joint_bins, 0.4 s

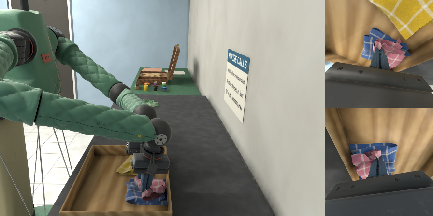R joints 80 76 -98 94 94 -80 -87, 670 -620 899, -18 10 -98, -96 -26 14, 3. L joints 59 -21 -73 61 58 -78 1, 651 -545 902, -4 -36 -93, 96 25 -14, 3. Torso joints 755. Base. Camera 720 -1458 1431, 0 96 -29, 100 0 2

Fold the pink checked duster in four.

128 141 138 143 121 148 143 9 138 131 122 140 116 127 123 9 128 128 128 128
